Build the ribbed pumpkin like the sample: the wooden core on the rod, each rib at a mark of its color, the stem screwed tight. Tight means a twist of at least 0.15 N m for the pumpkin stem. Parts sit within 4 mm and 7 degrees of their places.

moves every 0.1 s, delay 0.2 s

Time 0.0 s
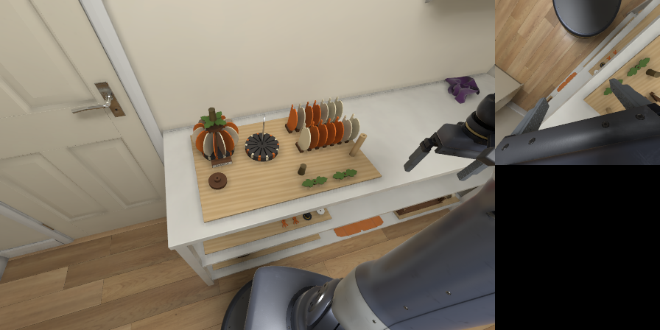C552 R617602326499600499402500522110e561524267

hold
R500498500
R500492500e500492500
R500484500e500483500
R500477499e500478500
R500474499e499479499
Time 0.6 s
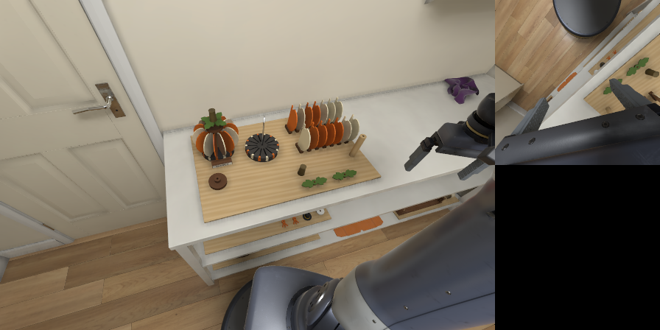C552 R617601326499600499402500522110e561525267

R500475500e499479499
R500478500e500479500
R500479500e500479500
R500479499e500479500
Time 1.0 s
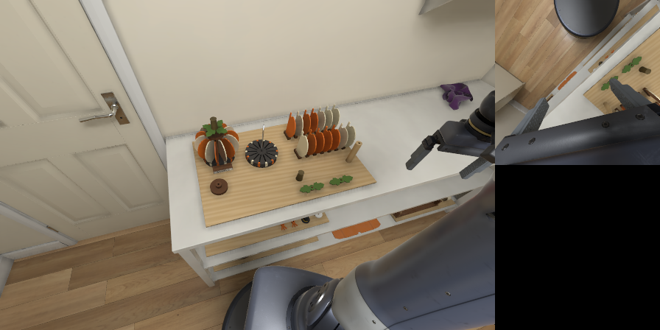C552 R617600326499600499402500522110e560524267

R500479499e500479500
R500480500e500479500
R500482500e500479501
R500489499e501482501
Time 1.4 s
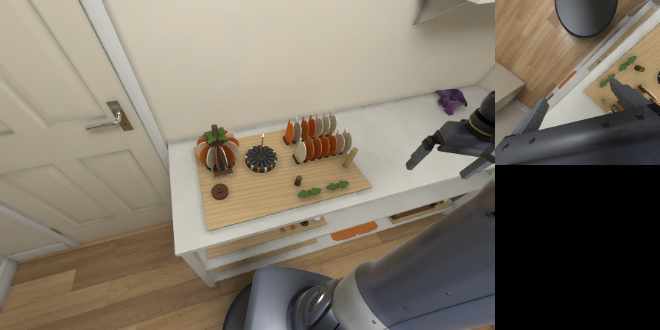C552 R617600326499600499402500522110e561525267

R500495499
hold
hold
hold
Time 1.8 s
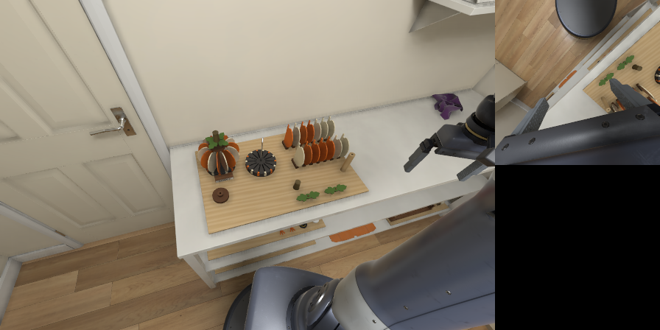C552 R617602326499600499402500522110e561524267

hold
B500499502
B501496510
B503489524
B505482539
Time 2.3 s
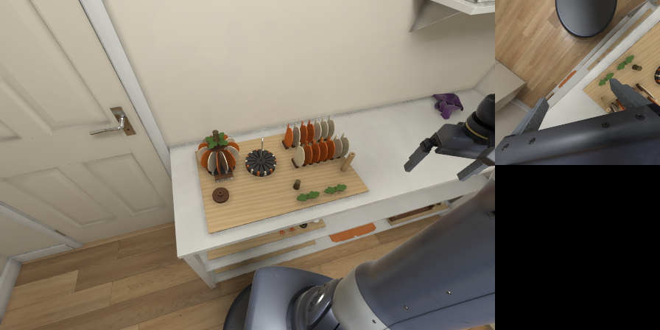C552 R617602326499600499402500522110e561524267

B507476552
B508473561
R500500500 B509470569
B510469571
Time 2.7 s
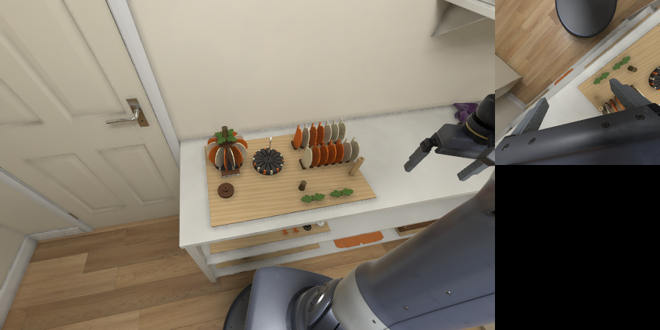C552 R617602326499600499402500522110e561524267

B510468572
B510469568
B508473562
B507478551
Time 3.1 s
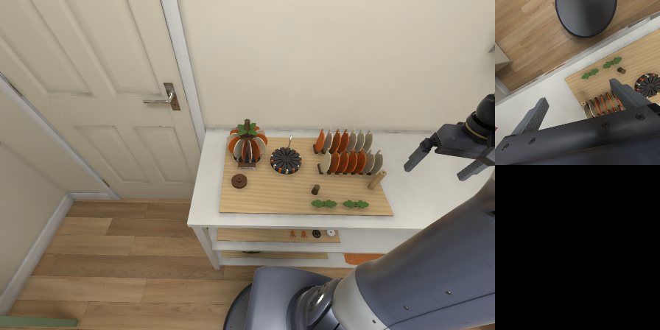C552 R616602326499600499402500522110e561524267

B505483540
B503488525
B501495511
hold
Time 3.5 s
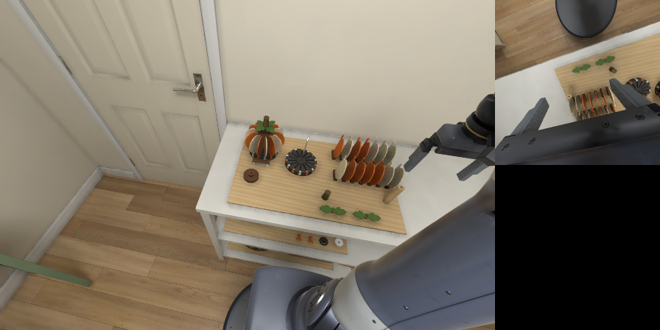C552 R616602326499600499402500522110e561524267

hold
hold
hold
R503505502501500500460
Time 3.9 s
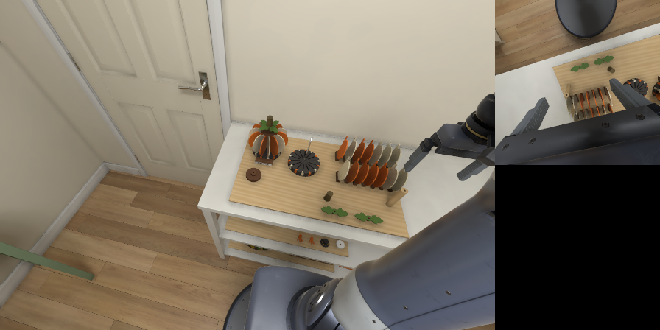C552 R617602326499600499402500522110e561524267

R507513505503500499460
R514525511505500499460
R520535516507500498460
R525546520509500498460
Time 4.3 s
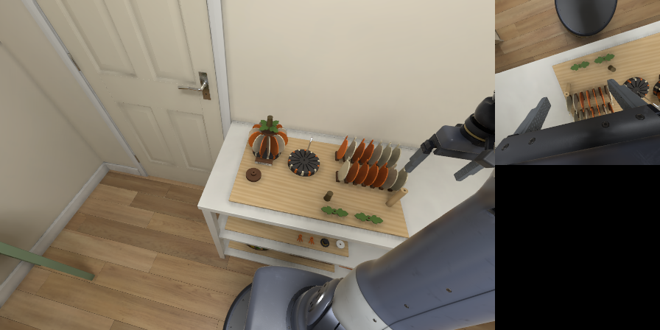C552 R619606328500600502402500522094e563524269

R528552522511500497460
R529553523511500497500
R529554523511500497500
R526548521510500497500
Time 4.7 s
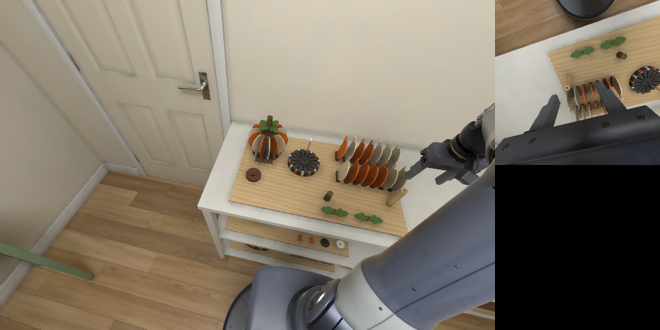C552 R629626337503599515402500522058e575530278

R523541518509501497500
R518533514507501498500
R514525511506500498500
R510516507
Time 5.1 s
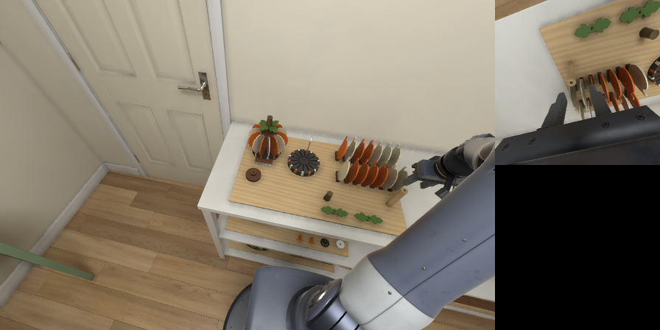C552 R640646345506596528403500523041e587538287

R506510504502500499500
R502504502
hold
hold
